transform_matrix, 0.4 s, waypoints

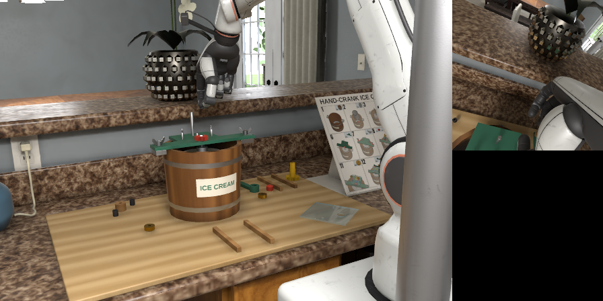R 751 53 257, -10 20 -97, 96 -22 -15, 23, tips 24 35 155, 24 98 156, 9 61 105, -14 57 94, -31 55 84. Base. Camera -346 516 430, 88 -42 -24, -44 -90 -3
matrix: 0.245 0.964 -0.100 0.751 0.954 -0.221 0.204 0.053 0.175 -0.145 -0.974 0.257; gripper: 0.023; thumb: 0.024 0.035 0.155; index: 0.024 0.098 0.156; middle: 0.009 0.061 0.105; ring: -0.014 0.057 0.094; little: -0.031 0.055 0.084
base: 0.000 0.000 0.000

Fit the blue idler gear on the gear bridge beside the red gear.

matrix: -0.173 0.963 -0.205 0.784 0.955 0.215 0.206 0.043 0.242 -0.161 -0.957 0.223; index: 0.024 0.097 0.156; middle: 0.009 0.062 0.105; ring: -0.014 0.057 0.093; little: -0.030 0.056 0.084
